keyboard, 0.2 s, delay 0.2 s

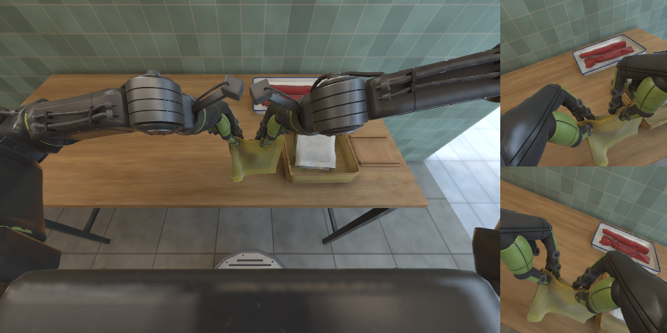R 31 342 299, -36 93 -2, -2 2 100, 2, tips 13 37 124, 25 51 126, 6 58 124, -10 43 56, -22 41 51. L -36 340 299, 39 92 -3, 1 -4 -100, 4, tips 16 -37 124, 26 -52 126, 6 -59 123, -10 -43 56, -22 -42 51. Base. Head 0 57. Camera 545, 0 84 54, 100 0 0

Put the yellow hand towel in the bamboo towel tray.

R> s1 x2 L> s1 x4 B -8 -45 -0.1
